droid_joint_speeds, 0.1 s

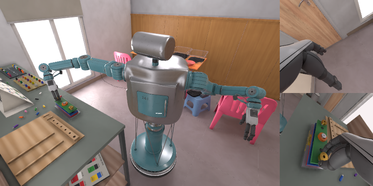R joints 96 107 -91 53 132 -92 -100, 235 -694 85, -2 0 -100, 70 71 -1, 25, tips 15 27 125, 24 67 126, 6 67 125. L joints -42 18 88 124 90 -88 -37, 145 540 49, 0 0 -100, -100 0 0, 96, tips 15 12 123, 21 -106 124, 4 -106 125. Torso joints 217. Base. Camera 837 151 676, -79 -27 -56, -31 95 -1

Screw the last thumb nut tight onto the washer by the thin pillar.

[-0.45, 0.78, 0.05, 1.30, 0.11, 1.63, 1.67, 0.93, 0.010, 0.056, -0.027, -0.008, -0.035, -0.010, 0.000, -0.027, -0.011, 0.00, 0.00, 0.00, 0.00, 0.00, 0.00, 0.00, 0.00, 0.000, 0.000, 0.000, 0.000, 0.000, 0.000, 0.000, 0.000, 0.000, 0.000, 0.000, 0.000, 0.00]
